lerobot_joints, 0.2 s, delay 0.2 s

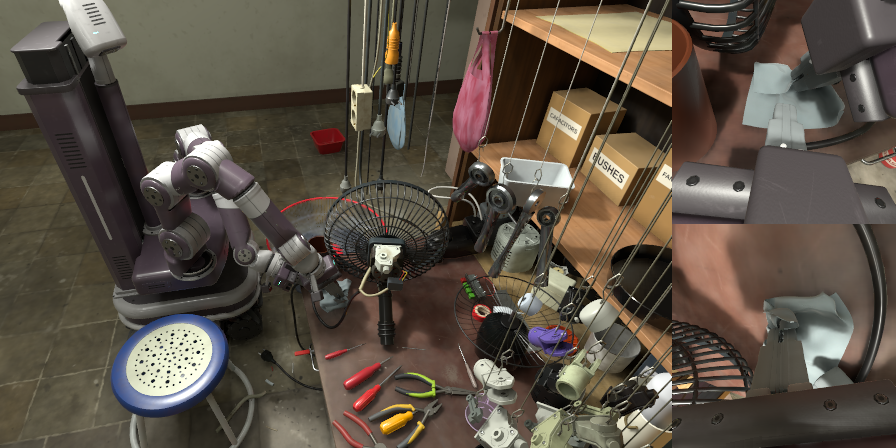R joints 32 -4 50 95 51 23 -172, 445 -350 29, 49 5 -87, -87 -8 -49, 2. L joints -70 40 29 77 66 -47 -34, 402 -308 19, 84 -36 -40, -40 -92 0, 0. Torso joints 84. Camera 280 -1108 915, 16 75 -64, 98 -20 0
{"right_j1.pos": 31.9, "right_j2.pos": -4.1, "right_j3.pos": 49.8, "right_j4.pos": 95.1, "right_j5.pos": 50.8, "right_j6.pos": 22.9, "right_j7.pos": -171.9, "right_grip.pos": 2, "left_j1.pos": -69.7, "left_j2.pos": 39.9, "left_j3.pos": 29.1, "left_j4.pos": 76.8, "left_j5.pos": 65.7, "left_j6.pos": -46.7, "left_j7.pos": -34.1, "left_grip.pos": 0, "t1.pos": 83.9}

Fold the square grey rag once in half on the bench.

{"right_j1.pos": 31.9, "right_j2.pos": -4.0, "right_j3.pos": 49.8, "right_j4.pos": 95.0, "right_j5.pos": 50.7, "right_j6.pos": 22.9, "right_j7.pos": -171.8, "right_grip.pos": 5, "left_j1.pos": -69.6, "left_j2.pos": 40.0, "left_j3.pos": 29.1, "left_j4.pos": 76.8, "left_j5.pos": 65.7, "left_j6.pos": -46.5, "left_j7.pos": -34.2, "left_grip.pos": 0, "t1.pos": 83.8}
